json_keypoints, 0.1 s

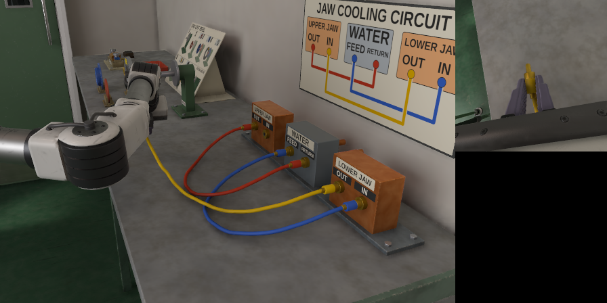R 611 341 938, -10 60 -79, 99 15 -1, 16. Base. Camera 693 -759 1334, 12 91 -39, 99 -14 -1
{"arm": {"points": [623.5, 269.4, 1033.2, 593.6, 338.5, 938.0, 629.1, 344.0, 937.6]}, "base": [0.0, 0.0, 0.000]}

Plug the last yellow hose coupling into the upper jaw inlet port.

{"arm": {"points": [638.2, 261.3, 1043.8, 628.2, 334.3, 948.5, 648.5, 334.0, 948.3]}}
